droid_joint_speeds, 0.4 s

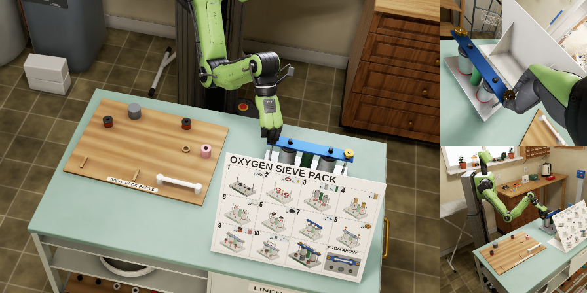R joints 33 15 106 -105 20, 581 -276 149, 0 0 -100, 91 -42 0, 10, tips 23 29 124, 15 64 125, 7 43 66, -10 40 59. Torso joints 706. Base. Camera 1391 -1108 1500, -49 39 -78, 58 81 4

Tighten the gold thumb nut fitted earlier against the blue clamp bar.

[-0.01, 0.01, 0.01, 0.00, 0.00, 0.85, -0.009, -0.088, 0.035, -0.015, 0.084, 0.038, 0.000, 0.000, 0.000, 0.000, 0.000, 0.000, 0.000, 0.000, 0.000, 0.000]
